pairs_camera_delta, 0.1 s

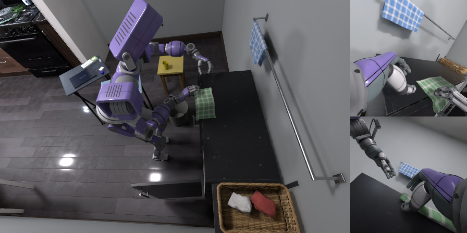R 158 -186 1208, 95 -10 30, 19 -58 -79, 48, tips 15 15 124, 21 78 126, 4 78 126, -13 79 121. L 217 -320 1202, 5 100 0, -91 4 41, 40, tips 15 -19 124, 21 -74 125, 4 -74 125, -13 -75 122. Base. Camera 1750, -15 -52 -84

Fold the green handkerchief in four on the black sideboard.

R: position x=-1 y=-6 z=-10 rotation rx=-0.1 ry=+0.0 rz=+0.0 grip=+1 thumb thumb_x=+0 thumb_y=+0 thumb_z=+0 index index_x=+0 index_y=+0 index_z=+0 middle middle_x=+0 middle_y=+0 middle_z=+0 ring ring_x=+0 ring_y=+0 ring_z=+0 | L: position x=+0 y=+0 z=+0 thumb thumb_x=+0 thumb_y=+0 thumb_z=+0 ring ring_x=+0 ring_y=+0 ring_z=+0 | base forward=+0 left=+0 turn_left=+0.0
